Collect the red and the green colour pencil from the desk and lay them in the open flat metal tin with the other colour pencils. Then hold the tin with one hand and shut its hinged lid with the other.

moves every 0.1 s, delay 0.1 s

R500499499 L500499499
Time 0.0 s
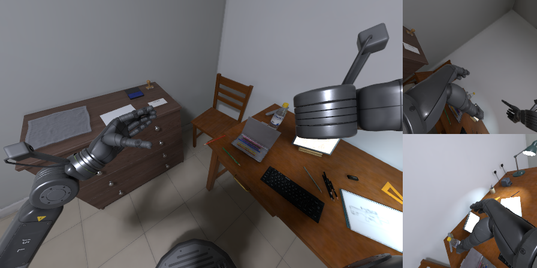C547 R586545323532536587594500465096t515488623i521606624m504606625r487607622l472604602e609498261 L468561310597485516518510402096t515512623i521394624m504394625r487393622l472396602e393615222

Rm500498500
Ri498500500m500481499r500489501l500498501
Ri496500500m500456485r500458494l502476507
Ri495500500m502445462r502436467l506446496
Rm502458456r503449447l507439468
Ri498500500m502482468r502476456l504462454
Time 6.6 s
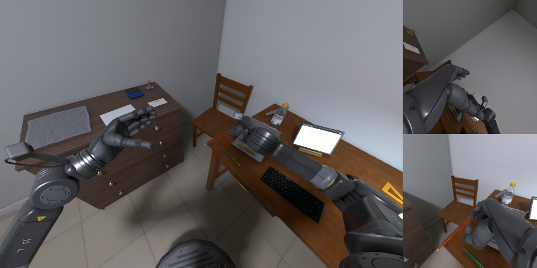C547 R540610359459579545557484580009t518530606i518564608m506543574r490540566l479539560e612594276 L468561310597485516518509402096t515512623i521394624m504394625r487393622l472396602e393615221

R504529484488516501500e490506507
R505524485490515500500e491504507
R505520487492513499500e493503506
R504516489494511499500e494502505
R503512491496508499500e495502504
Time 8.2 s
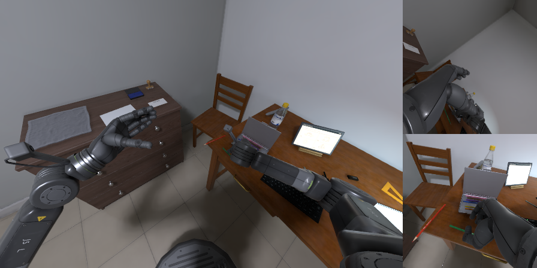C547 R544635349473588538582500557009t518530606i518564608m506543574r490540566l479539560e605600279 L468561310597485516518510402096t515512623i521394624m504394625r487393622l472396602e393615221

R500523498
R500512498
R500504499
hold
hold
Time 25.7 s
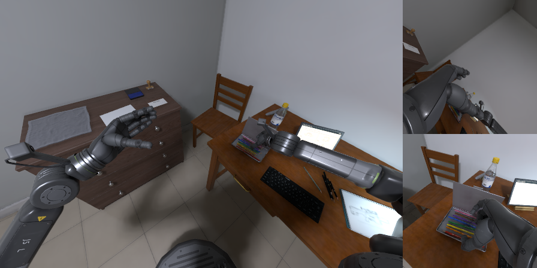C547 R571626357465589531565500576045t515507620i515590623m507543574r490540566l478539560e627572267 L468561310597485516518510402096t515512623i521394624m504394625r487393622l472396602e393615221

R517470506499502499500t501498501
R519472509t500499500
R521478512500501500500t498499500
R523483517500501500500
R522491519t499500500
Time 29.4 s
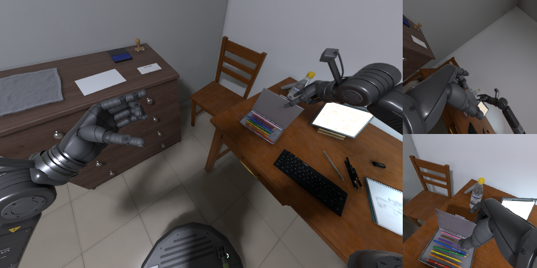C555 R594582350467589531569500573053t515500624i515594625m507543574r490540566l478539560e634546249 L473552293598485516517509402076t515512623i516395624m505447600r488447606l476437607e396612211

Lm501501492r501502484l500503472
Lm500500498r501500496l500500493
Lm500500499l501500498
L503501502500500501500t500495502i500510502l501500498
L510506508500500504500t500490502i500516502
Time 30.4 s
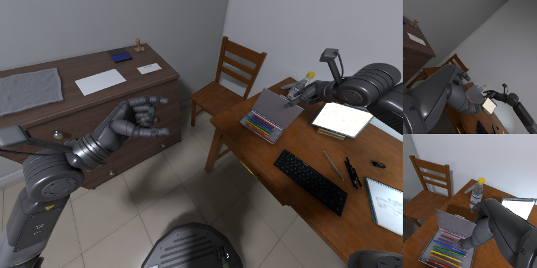C555 R594582350467589531569500573053t515500624i515594625m507543574r490540566l478539560e634546249 L484560302599499514514509401046t515497625i515415626m506456574r491460566l479461560e403614223

L541525533497501516500t500490500i500505500
L541524532497501516500t500490500i500505500
L542525533497501516500t500500499
L542525533497501516500t501487498i502518496m500500498r499499498l500499498e526484541
L541525533497501516500t500498500i500501500m500500499r499500500l500499500e522477541
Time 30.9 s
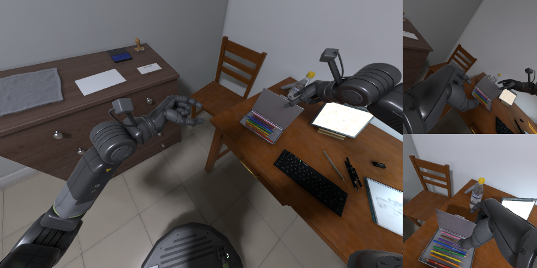C555 R594582350467589531569500573053t515500624i515594625m507543574r490540566l478539560e634546249 L505573319596526511510507401026t515483625i515427626m506456574r491460566l479461560e416611244

L542525533497501516500t499497500m500500501e524474540
L542524533497501515500m500500501r500500501l500500501e525469540
L542526534497501516500e531468538
L541525534497501516500e537468534
L542526532497501515500e539464531
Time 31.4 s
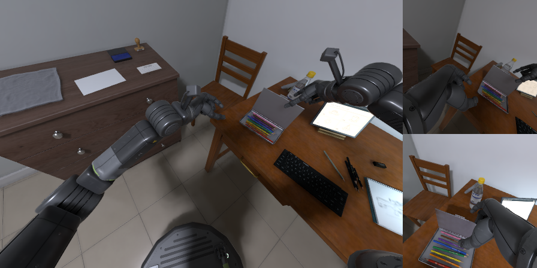C555 R594581350467589531569500573053t515500624i515594625m507543574r490540566l478539560e634546249 L525587335586551506505504400021t515479624i515428626m506456574r490460566l479461560e428597263

L541529528497501513500e536459529
L535531523498500510500e532461523
L527532516499499507500e529471515
L521530510500499504500e525480508
L515525504e520488504
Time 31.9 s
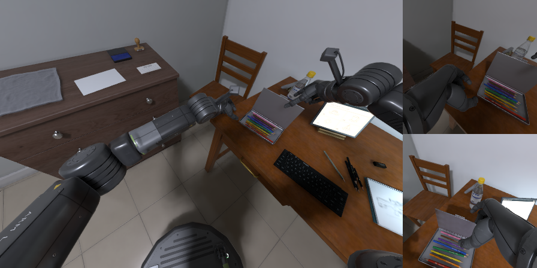C555 R594581350467589531569500573053t515500624i515594625m507543574r490540566l478539560e634546249 L544603348573568503503501400021t515479624i515428626m506456574r490460566l479461560e445580276

L509517501e513494502
L504509500
hold
L499498499500500500500
hold
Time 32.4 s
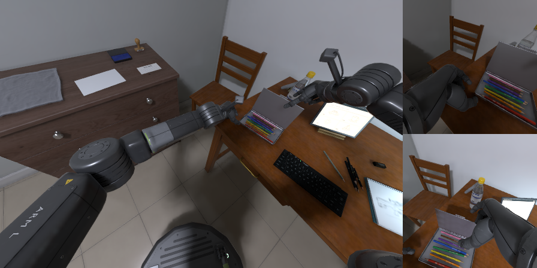C555 R593582350467589531569500573053t515500624i515594625m507543574r490540566l478539560e634546249 L548612350572569503503501400022t515479624i515428626m506456574r490460566l479461560e450577277

L500499498
L502504499e506497501
L505509498499500501500e509494502
L508510498e512495501
L509508498t500498501i499503500
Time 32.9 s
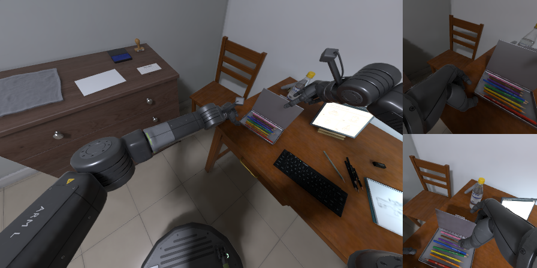C555 R594582350467589531569500573053t515500624i515594625m507543574r490540566l478539560e634546249 L549614350572569502503500400021t515479624i515428626m506456574r490460566l479461560e451576277

L509505498t500495501i499506500
L508502499i500506500
L506501498t500497500i500502500
Lt500495499i501505499m500500499r500500499l500500499
Lm500500498r500500497l500500498
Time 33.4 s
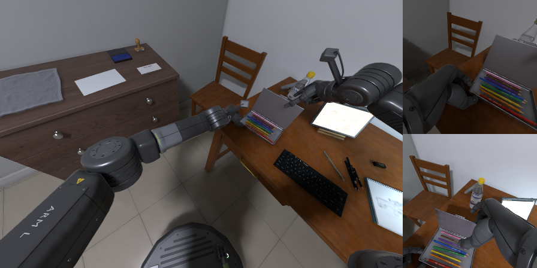C555 R594581350467589531569500573053t515500624i515594625m507543574r490540566l478539560e634546249 L553616350572570502503500400015t516475625i515433626m506457574r490460566l479461560e456576277

Lm500500497
L500500499l501500498
R499502498 Lr500499499
R499511496
R494516490
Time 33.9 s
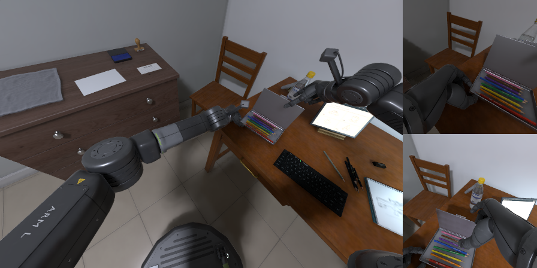C555 R594582350467589531569500573053t515500624i515594625m507543574r490540566l478539560e634546249 L554616350572570502503500400013t516473625i516435625m506456571r490460563l479461557e456576277

R484513480
R475507472
R469505466 L500500498
R468509466
R469516467 L501500499
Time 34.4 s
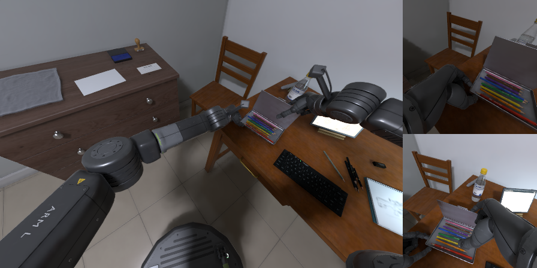C555 R585588340467589531569500573053t515500624i515594625m507543574r490540566l478539560e635541245 L554616350572570502503500400012t516473624i516435625m506457571r490459563l479460557e456576277

R472525471
R475532474
R480534479
R485533484
R489529489
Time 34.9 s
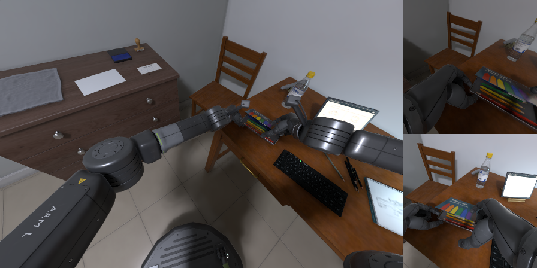C555 R572601326467589531569500573053t515500624i515594625m507543574r490540566l478539560e634545248 L554616350572570502503500400012t516473624i516435625m506457571r490459563l479460557e457576277

R494521493
R497514496
R499510498 L501500498
R499508499
R499507499
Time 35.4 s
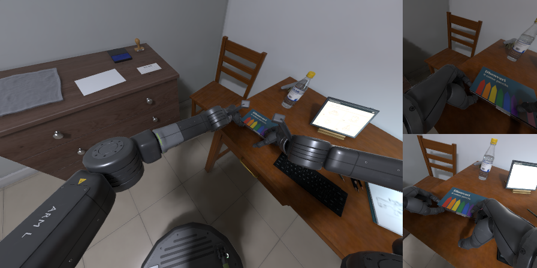C555 R569612323467589531569500573053t515500624i515594625m507543574r490540566l478539560e634551250 L554616350572570502503500400012t516473624i516435625m506457571r490459563l479460557e457576277

R499509499
R499510499
R499510498 L501500499
R499510498
R499509499i498497501
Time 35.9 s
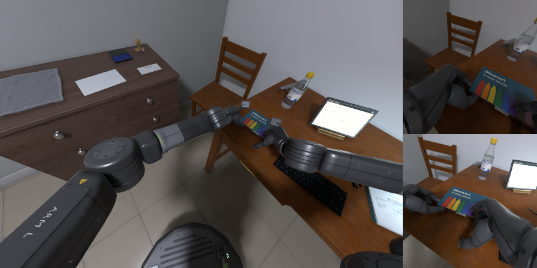C555 R570614324468589534569497573055t515500624i516596625m507543574r490540566l478539560e634553252 L554617350572570502503500400012t516472624i516434625m506457571r490459563l479460557e458576277

Ri498496501
hold
R499508499i497496500 Lm500500499r500500499
R499500499i497496500 Lt500499500i500501500r500500499
R499490499i497495500 L500499499t500501500i500499500m500500501r500500501
R502474500 L493497499i500498500m500500501r500500501
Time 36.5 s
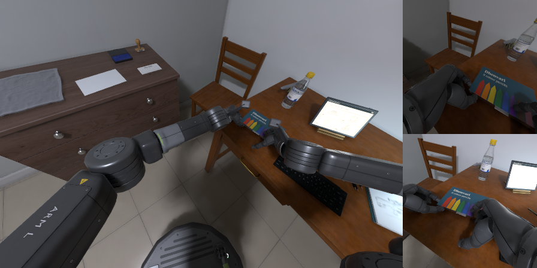C555 R570614324469589534569496572055t515500624i516596625m507543574r490540566l478539560e634553252 L555617350572570502503500400012t516472624i516435625m506456570r490459563l479460557e458576277

R505459500 L484493497t500502500i500497500
R511453501i501502500 L476481495t500503500i500496500
R514457501 L475468492t500506500i500494500m500500501l500500501
R515467502e501474481 L478460491t499510500i499490500m500500502r500500502l500500502
R511476502 L482460490t499509500i499491500e474472507
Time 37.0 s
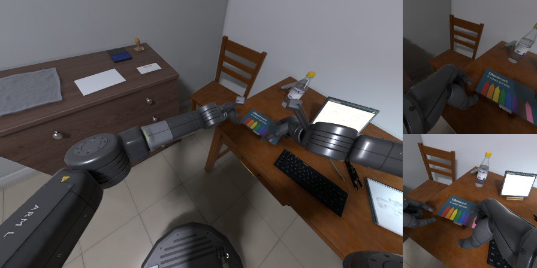C555 R573597324467589531569500573053t515500624i514593625m507543574r490540566l478539560e635539245 L547610348572570502504500400017t516476624i516430625m506456571r490459563l479461557e447574278

R506488501 L487469491m500500502e481473506
L491477494
L495488496l500500501
hold
Lr500501501
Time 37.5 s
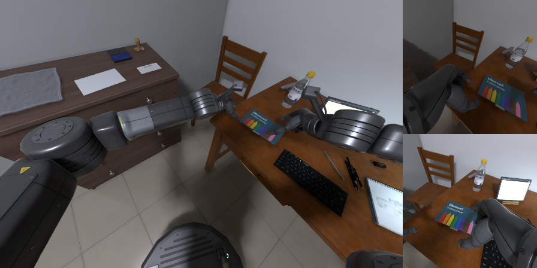C555 R577591324467589531569500573053t515500624i515593625m507543574r490540566l478539560e635535241 L541597345572570502504500400031t515485624i515422625m506457574r490459565l479461559e438564280

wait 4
L499499498
hold
L499498498
hold
hold
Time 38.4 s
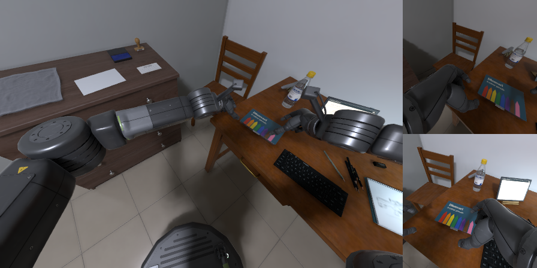C555 R577591324467589531569500573053t515500624i515593625m507543574r490540566l478539560e635535241 L541596345572570502503500400031t515485624i515422625m506457574r490460566l479461560e438564280

hold
hold
hold
hold
hold
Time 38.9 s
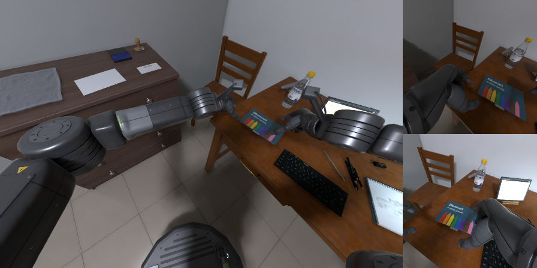C555 R577591324467589531569500573053t515500624i515593625m507543574r490540566l478539560e635535241 L541596345572570502503500400031t515485624i515422625m506457574r490460566l479461560e438564280

done
